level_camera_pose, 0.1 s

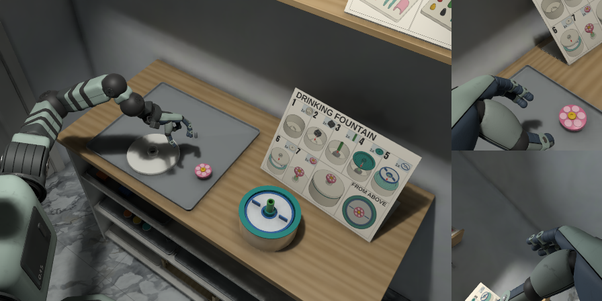R -72 852 166, 47 -16 87, 88 -4 -48, 81, tips 13 -10 103, 18 89 104, 3 90 105, -11 90 102. L -143 1040 936, 28 91 -30, -72 0 -69, 49, tips 13 -8 104, 20 -70 105, 6 -70 105, -8 -34 55. Camera 1193, 0 76 65, 100 0 0
R482713291547484587588496452081t500500500i500500500m500500500r500500500 L464760484528591470428500431049t500500500i500500500m500500500r500500500

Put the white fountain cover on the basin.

L453763491524593473427499432049m500499500r500501499
